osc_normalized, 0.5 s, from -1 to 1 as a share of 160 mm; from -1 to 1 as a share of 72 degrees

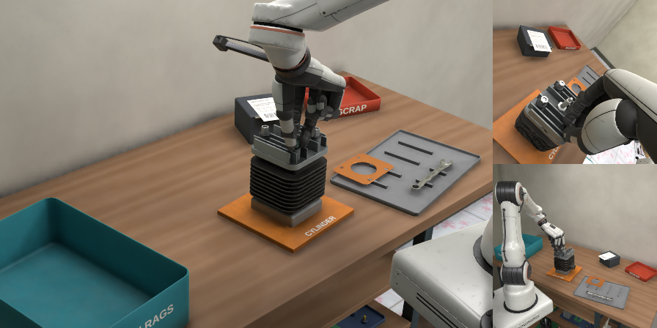R 459 204 204, -1 1 -100, 51 -86 -1, 1, tips 22 55 176, 34 77 178, 9 77 177, -14 58 84, -30 58 76. Base. Camera -661 964 904, 75 -44 -49, -49 -87 2

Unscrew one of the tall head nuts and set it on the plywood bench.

[-0.009, -0.015, 0.005, -0.002, -0.003, 0.700, 1.00, -0.006, -0.042, 0.013, 0.008, 0.021, 0.005, 0.001, 0.011, 0.004, -0.003, 0.002, -0.003, -0.006, 0.004, -0.002, 0.000, 0.000, 0.000]
